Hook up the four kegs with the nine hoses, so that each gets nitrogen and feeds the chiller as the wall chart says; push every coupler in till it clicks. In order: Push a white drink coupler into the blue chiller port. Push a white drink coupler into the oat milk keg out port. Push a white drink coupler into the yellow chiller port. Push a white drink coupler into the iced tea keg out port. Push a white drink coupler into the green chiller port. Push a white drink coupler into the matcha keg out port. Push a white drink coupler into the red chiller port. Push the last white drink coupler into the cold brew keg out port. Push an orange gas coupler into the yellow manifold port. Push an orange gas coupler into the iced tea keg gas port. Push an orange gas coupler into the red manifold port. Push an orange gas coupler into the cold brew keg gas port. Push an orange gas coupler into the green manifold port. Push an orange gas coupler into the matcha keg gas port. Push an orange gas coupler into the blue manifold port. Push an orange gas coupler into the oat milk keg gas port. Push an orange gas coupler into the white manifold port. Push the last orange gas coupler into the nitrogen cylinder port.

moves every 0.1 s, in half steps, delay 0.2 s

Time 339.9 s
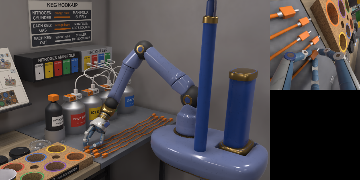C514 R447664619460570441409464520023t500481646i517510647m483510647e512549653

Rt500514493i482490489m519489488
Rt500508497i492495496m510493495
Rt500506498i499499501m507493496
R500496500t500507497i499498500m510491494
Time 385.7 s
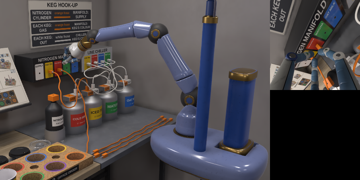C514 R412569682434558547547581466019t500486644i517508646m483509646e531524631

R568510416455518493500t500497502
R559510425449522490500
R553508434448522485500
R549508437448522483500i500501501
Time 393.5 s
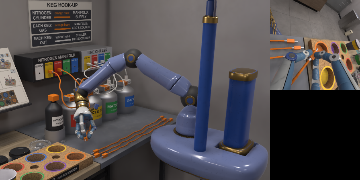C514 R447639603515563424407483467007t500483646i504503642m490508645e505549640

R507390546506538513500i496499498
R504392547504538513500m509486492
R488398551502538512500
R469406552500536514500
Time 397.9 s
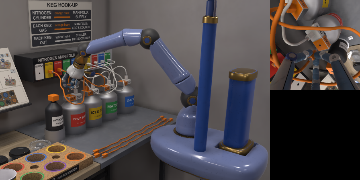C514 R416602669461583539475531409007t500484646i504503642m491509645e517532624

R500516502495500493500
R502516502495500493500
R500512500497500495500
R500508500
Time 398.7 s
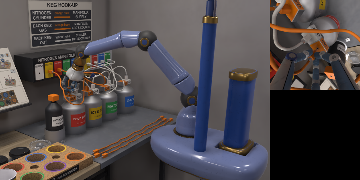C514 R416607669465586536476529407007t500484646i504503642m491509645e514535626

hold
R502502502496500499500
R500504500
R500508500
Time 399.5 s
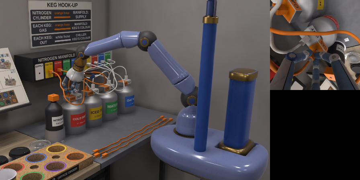C514 R416608669465587534476527407006t500484646i504503642m491509645e514535627

Rt500516492i490494493m516486488
Rt500517491i489494492m517486487
R498504500500500498500t500520489i486492489m520484484
R498506502t500524486i482490484m525481479
R498510502499500496500i481489484
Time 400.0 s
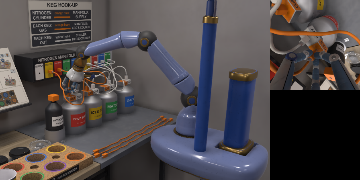C514 R416608669466587534476527407006t500484646i504503642m491509645e514535627

R498514502497500495500t500524485m525481478
R495518503497500495500
R497518504496500497500
R495520503
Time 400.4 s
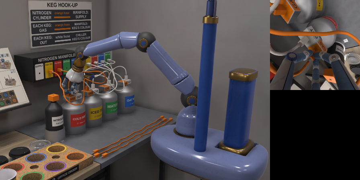C514 R416610669468589533477526406005t500485646i503503641m491509645e513537628

R495522503498500498500
R495524503
hold
hold
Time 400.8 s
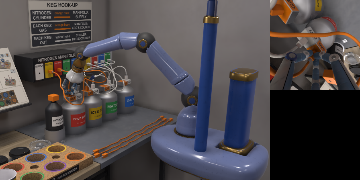C514 R416611668469589532477526406005t500485645i503502641m491509645e512538629

hold
R495510503t500512494i491494493m514490491
R495504503t500501500i499500500m501500500
Rt500499500i501500500m499500500
R497504504t500499500i501501500m499500500
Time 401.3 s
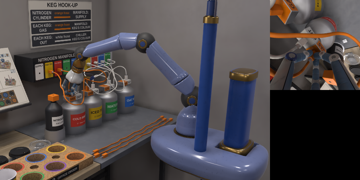C514 R416611669469590532477525406006t500484646i503502641m491509645e512538629

R500494500t500498500i502501500m498500500
R505480495t500498499i503502500m497501499
R512462488t500497499i503502500m496501499
R519446481t500499499i501501500m499500500
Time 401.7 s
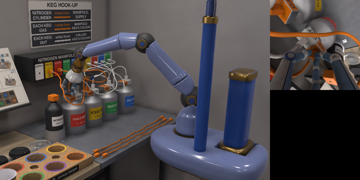C514 R416610668469590532477525406011t500481646i505503641m489510645e513537628

R522422479i504502502m497500501
R524400480t500501501i507504504m497500502
R533390473494504501500i509504504m496500501
R545396463485510504500t500500501i508504504m497500501
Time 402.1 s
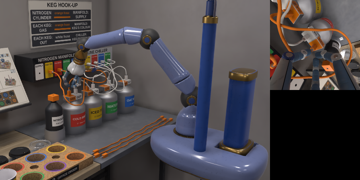C514 R420597665469589532477525406015t500479645i508505642m487511645e517533627

R566424444473518506500e562458480
R583458428463526506500
R588482419457530503500m499500500
R584494422454530499500i501501500
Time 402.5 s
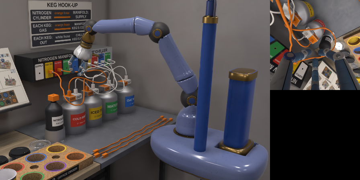C514 R433578653468592520464508407023t500480646i517509646m483510646e533522622

R576498429451528492500
R569500436450528486500
R564506442450528482500
R560518443453528480500
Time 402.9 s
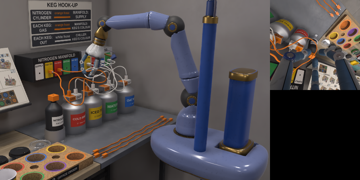C514 R450578637472596495445480419025t500480646i517510646m483510646e546517621

R556544444454532484500
R547570449455536491500
R533596461456538495500
R519612471458540497500
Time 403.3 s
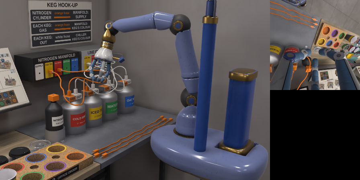C514 R461586625477593470427463443025t500480646i518510646m482511646e552516620

R510622477458540495500
R509626479457538493500
R509628481457534489500
R507630481458532485500
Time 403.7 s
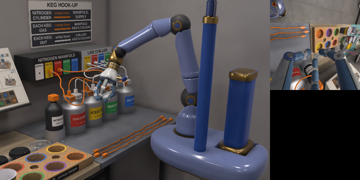C514 R464607619470583453415454473025t500480646i517510646m482510646e550516622

R503632484460526483500
R499632492466520484500e393568562
R491630503479512491500e397578558
R485624508492506497500
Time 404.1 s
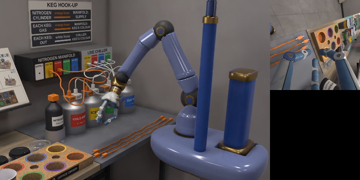C514 R464633615467571437408460504025t500480646i517510646m482510646e533523631

R486596510
R491562507
R497530504
R498510502500502500500
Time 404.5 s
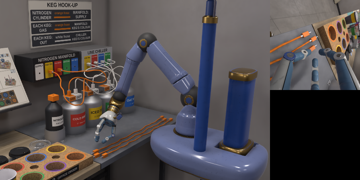C514 R462656616467568434407464509025t500480646i517510646m482510646e514541643

R500502502
hold
hold
hold
R496502487504510499500
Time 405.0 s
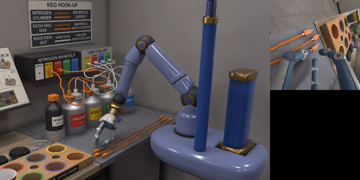C514 R461658616466568434407464510025t500480646i517510646m482510646e513542644

R490504474507518497500
R489508466505518497500
R489514468502514498500
R491520478502508500500
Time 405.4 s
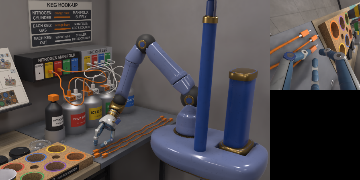C514 R460659612462570440408464517025t500480646i517510646m482511646e514540641

R494520487
R499516496
R500514500
R500510500
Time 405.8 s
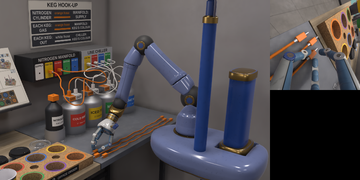C514 R458663609460570442409464520025t500480646i517510646m482511646e511542641

hold
R500504500
Rt500498501
R498502502
R498502502t500497502
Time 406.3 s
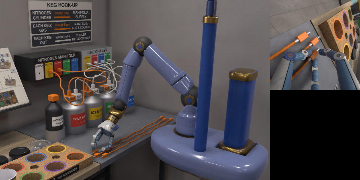C514 R458664609460570441409464520024t500481646i517510646m483511646e510543641

hold
Rt500496502
R498500500
hold
R500500500t500496502
Rt500501501i499499500m501499500
Rt500504500i497498500m503498500
hold
R498500500i497498501m504498501
Rt500504498i496498498m504497498
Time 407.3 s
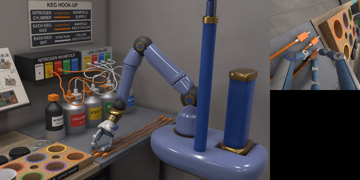C514 R458664609460570442409464520022t500482647i517510646m483510646e511543641

Rt500508496i491495495m509494495
Rt500509496m509494494
hold
Rt500509497i496498499m508492495
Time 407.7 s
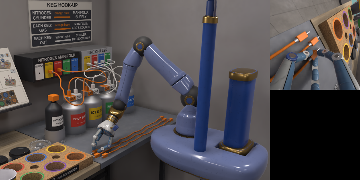C514 R458664609460570442409464520012t500485646i510506644m487509646e511543641

R500492500t500509496i496498498m509490494
R500482500t500510496i495497498m511489493
R500470500t500511495i495496497m512488492
R502464500t500511494i495497497
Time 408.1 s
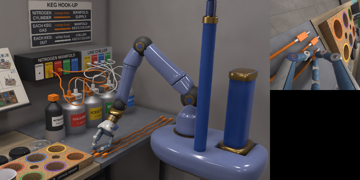C514 R458663609459570442409464520009t500486646i507505643m487510646e512542640

R502462500m512487492
R500464500i497498498
R500470500
R500476500
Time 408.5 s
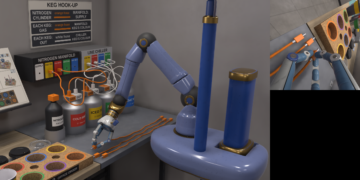C514 R458656609459570442409464520008t500486646i506504642m487509646e516536638

R500486500
R500494500
Rm511486491
hold
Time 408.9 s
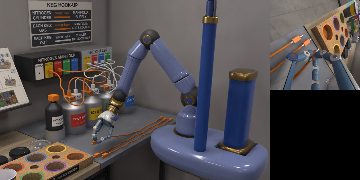C514 R458651609459570442409464520008t500486646i506504642m487509646e518534637

R500496502
R503474509
R507446517498500498500
R512418526500508490500i498500499m511486491
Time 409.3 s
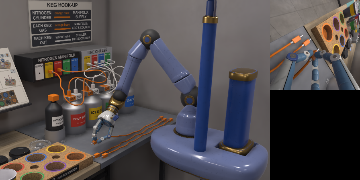C514 R458651609460570442409464520008t500486646i506503642m487509646e520533637

R513402533501516482500t500512494i497499499m512485491
R513394534502522474500t499514493i495498497m514484489
R513392534501526470500t499516492i493497496m516483488
R513394534501530468500t499517491i492496495m517482486
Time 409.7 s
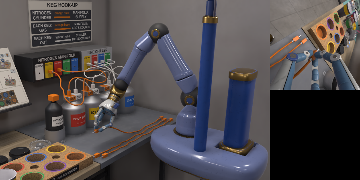C514 R461633615461574445408472527008t500486646i506504642m486508646e534523629

R513394534501532468500t499517491i493496496
R511396532501534468500
R509402530503536468500
R506406535505536470500t499517490i495497497m517482486
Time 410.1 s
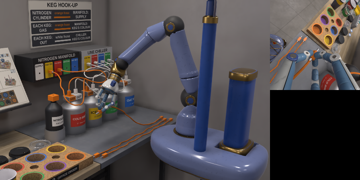C514 R464611623467582453412492547007t500486646i505503641m486508646e548517623

R501412541506538473500
R489424553508540477500
R478436563511542484500t499517491i496498498m517481486
R468454570515542494500
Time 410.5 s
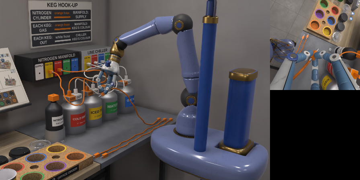C514 R465592631473590465428505569007t500486646i504503641m486508646e553515621

R466470571520542503500
R464480569521542509500t499517490
R460484569520542513500
R460486570519540517500t499518490i497498499
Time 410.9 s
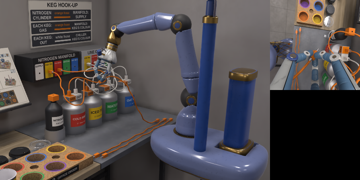C514 R458584646468593484452499588007t500486646i504503641m486508646e551516621

R460486570519538519500
R460484570518538523500t499517490i498499499
R460486570520536528500t499517491
R460488570519534530500t499517490i498499499
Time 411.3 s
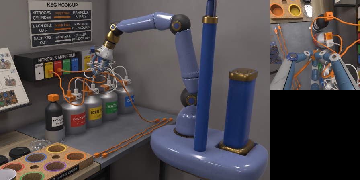C514 R450581661456589507480483596007t500486646i504503641m486508646e550516622

R460490570519530533500t499517491
R454494570519528535500t499517491i498499500
R448498571517524535500i490494493m520488487
R436510569513518531500
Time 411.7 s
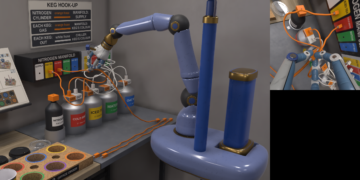C514 R442578675444578527505471595008t500486646i505503641m486508646e549516622

R426522571510512524500
R416530569508506513500
R415532563
R433524548502500502500
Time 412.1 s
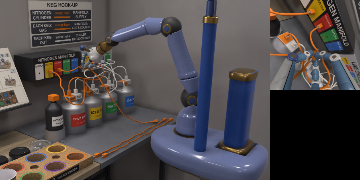C514 R427580692434562542525465590007t500487646i504503641m487510646e534522627

R455516529
R478506513
hold
hold
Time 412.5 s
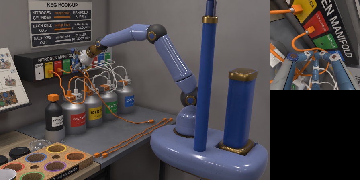C514 R415584701433561543526464590007t500487646i504504641m487510646e524529632

hold
hold
hold
hold
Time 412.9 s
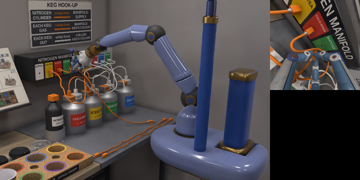C514 R415584701433560543526464590007t500487646i504504641m487510646e524529632

hold
hold
hold
hold
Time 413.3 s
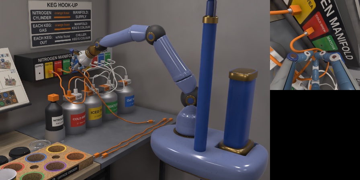C514 R414584701433560543526464590007t500487646i504504641m487510646e524529632

hold
hold
hold
hold
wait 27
